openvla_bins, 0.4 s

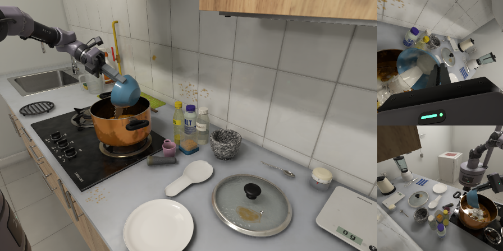R -253 -170 871, 82 58 1, 29 -40 -87, 6. Camera 588, 0 -87 -50

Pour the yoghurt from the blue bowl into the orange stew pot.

115 121 131 115 142 103 0
